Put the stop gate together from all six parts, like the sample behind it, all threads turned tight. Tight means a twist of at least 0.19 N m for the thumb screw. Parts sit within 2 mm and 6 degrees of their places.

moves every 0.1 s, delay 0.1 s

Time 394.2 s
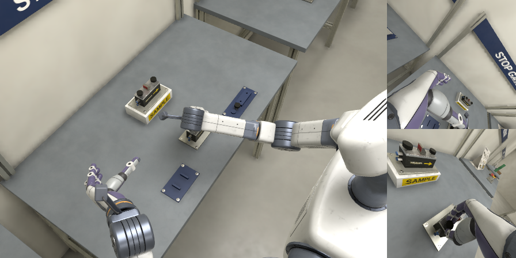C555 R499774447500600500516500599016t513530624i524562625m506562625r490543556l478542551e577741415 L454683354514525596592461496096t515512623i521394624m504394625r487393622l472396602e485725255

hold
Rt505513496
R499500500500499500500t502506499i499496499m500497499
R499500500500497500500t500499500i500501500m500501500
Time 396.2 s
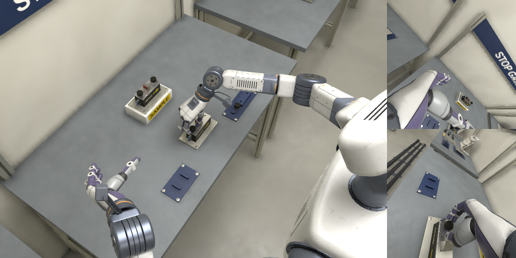C555 R499773447500600501426501433027t515526624i524568626m506568625r490540566l478539560e595718445 L454683354514525596592461496096t515512623i521394624m504394625r487393622l472396602e485725255

R499501499500443500500l501500500
R500501498500451499500
R500501499500462499500e451478483
R501501500500477499500
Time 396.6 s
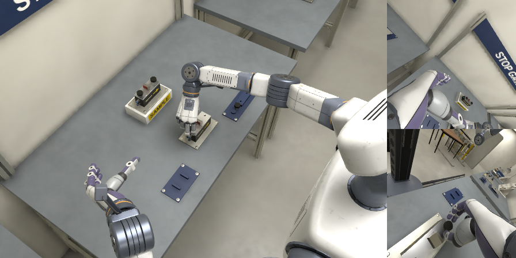C555 R499774447499600500489500401027t515525624i524568626m506568625r490540566l479539560e572712440 L454683354514525596592461496096t515512623i521394624m504394625r487393622l472396602e485725255

hold
hold
hold
hold
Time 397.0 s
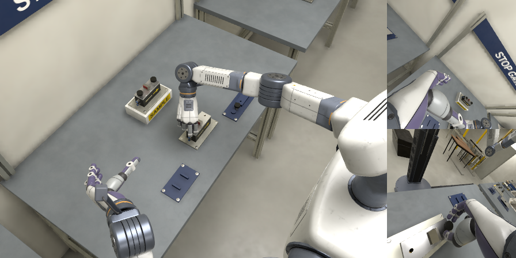C555 R499774447499600500503500400028t515525624i524568626m506568625r490540566l479539560e564708437 L454683354514525596592461496096t515512623i521394624m504394625r487393622l472396602e485725255

R500500500500503499500t500505500i500494500m500496500
R500499500500508500500
R500500500500519500500t500501500i500494500m500496500
R500500500500530500500t500503499i500498499m501500500
